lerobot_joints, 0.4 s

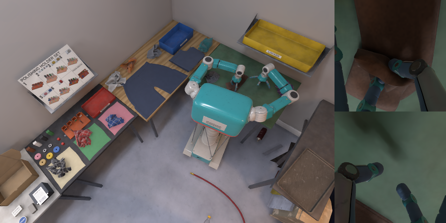R joints 74 53 -55 98 85 -100 -109, 493 -228 863, 0 -1 -100, -97 23 0, 28, tips 0 -21 123, 96 0 108, 0 21 123, -96 0 108. L joints 91 20 -74 89 -93 89 21, 421 -24 824, 1 0 -100, 42 -91 0, 2, tips 0 6 122, 85 0 118, 0 -9 124, -76 0 121. Torso joints 329. Base. Camera -753 -31 2350, 37 27 -89, 46 -89 -8
{"right_j1.pos": 73.7, "right_j2.pos": 53.1, "right_j3.pos": -54.6, "right_j4.pos": 98.0, "right_j5.pos": 84.9, "right_j6.pos": -100.2, "right_j7.pos": -109.0, "right_grip.pos": 22, "right_thumb_x.pos": 0.0, "right_thumb_y.pos": -20.6, "right_thumb_z.pos": 123.0, "right_index_x.pos": 95.9, "right_index_y.pos": 0.0, "right_index_z.pos": 108.4, "right_middle_x.pos": 0.0, "right_middle_y.pos": 20.7, "right_middle_z.pos": 123.2, "right_ring_x.pos": -96.2, "right_ring_y.pos": 0.0, "right_ring_z.pos": 108.3, "left_j1.pos": 90.7, "left_j2.pos": 19.9, "left_j3.pos": -74.0, "left_j4.pos": 88.6, "left_j5.pos": -93.4, "left_j6.pos": 88.8, "left_j7.pos": 21.2, "left_grip.pos": 1, "left_thumb_x.pos": 0.0, "left_thumb_y.pos": 6.0, "left_thumb_z.pos": 122.2, "left_index_x.pos": 84.9, "left_index_y.pos": 0.0, "left_index_z.pos": 117.6, "left_middle_x.pos": 0.0, "left_middle_y.pos": -9.2, "left_middle_z.pos": 123.6, "left_ring_x.pos": -75.9, "left_ring_y.pos": 0.0, "left_ring_z.pos": 121.4, "t1.pos": 329.3, "forward.pos": 0.0, "left.pos": 0.0, "turn_left.pos": 0.0}

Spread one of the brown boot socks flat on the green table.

{"right_j1.pos": 73.7, "right_j2.pos": 53.1, "right_j3.pos": -54.6, "right_j4.pos": 98.0, "right_j5.pos": 84.9, "right_j6.pos": -100.2, "right_j7.pos": -109.0, "right_grip.pos": 22, "right_thumb_x.pos": 0.0, "right_thumb_y.pos": -21.4, "right_thumb_z.pos": 123.2, "right_index_x.pos": 95.2, "right_index_y.pos": 0.0, "right_index_z.pos": 108.9, "right_middle_x.pos": 0.0, "right_middle_y.pos": 21.3, "right_middle_z.pos": 123.4, "right_ring_x.pos": -96.3, "right_ring_y.pos": 0.0, "right_ring_z.pos": 109.1, "left_j1.pos": 90.8, "left_j2.pos": 20.0, "left_j3.pos": -73.9, "left_j4.pos": 88.6, "left_j5.pos": -93.3, "left_j6.pos": 88.9, "left_j7.pos": 21.2, "left_grip.pos": 0, "left_thumb_x.pos": 0.0, "left_thumb_y.pos": 5.0, "left_thumb_z.pos": 119.2, "left_index_x.pos": 88.9, "left_index_y.pos": 0.0, "left_index_z.pos": 114.6, "left_middle_x.pos": 0.0, "left_middle_y.pos": -0.3, "left_middle_z.pos": 116.6, "left_ring_x.pos": -89.9, "left_ring_y.pos": 0.0, "left_ring_z.pos": 113.4, "t1.pos": 329.2, "forward.pos": 0.0, "left.pos": 0.0, "turn_left.pos": 0.0}
